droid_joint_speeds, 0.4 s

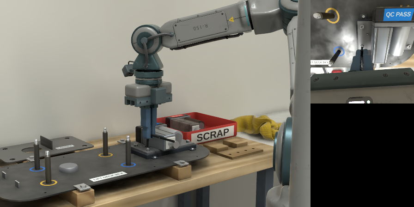R joints 48 54 83 104 125 -76 37, 543 36 894, -1 1 -100, 21 -98 -1, 4. Torso joints 408. Camera -496 608 1192, 85 -49 -19, -49 -87 0

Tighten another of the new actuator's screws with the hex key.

[0.00, 0.01, 0.00, 0.01, -0.01, 0.01, -0.02, 1.00, 0.000]
